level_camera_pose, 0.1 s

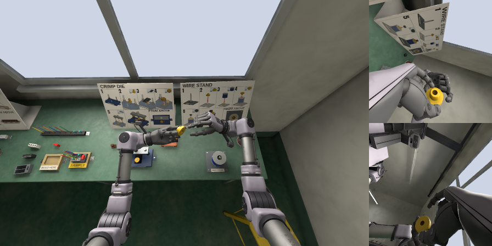R 30 548 260, -97 14 -20, -17 -97 15, 36, tips 15 11 124, 24 82 126, 5 44 74, -11 40 66, -27 38 59. L -21 563 259, 75 -61 -25, -63 -56 -53, 25, tips 15 -18 125, 23 -72 125, 5 -44 68, -12 -41 60, -28 -39 54. Base. Head 0 62. Camera 872, 0 88 47, 100 0 0
R507637315403514480483403515036t500500500i500500500m500500500r500500500l500500500 L495641315575439475437444447025t500500500i500500500m500500500r500500500l500500500 B500500500 E500500

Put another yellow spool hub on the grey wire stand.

R508637315403514480482403515036m500500501l500500499 L495641315575439475437444447010t501495500i499505499m500501499 B510551499
